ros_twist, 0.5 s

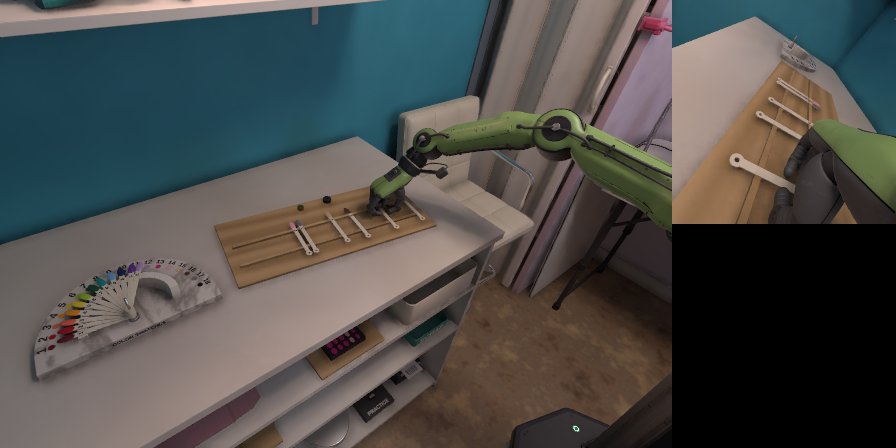R 453 -677 9, 2 1 -100, 100 1 2, 6, tips 18 32 106, 18 62 108, 7 43 74, -10 40 66. Base. Camera 869 58 659, -27 -72 -64, -95 32 4

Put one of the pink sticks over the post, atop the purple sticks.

twist: {linear: {x: 0.000, y: 0.000, z: 0.000}, angular: {x: 0.00, y: 0.00, z: 0.00}}
gripper: {position: 0.001}
thumb: {thumb_x: 0.000, thumb_y: 0.005, thumb_z: -0.001}
index: {index_x: 0.002, index_y: -0.012, index_z: 0.000}
middle: {middle_x: 0.000, middle_y: 0.000, middle_z: 0.000}
ring: {ring_x: 0.000, ring_y: 0.000, ring_z: 0.000}
cmd_vel: {linear: {x: 0.000, y: 0.000}, angular: {z: 0.000}}
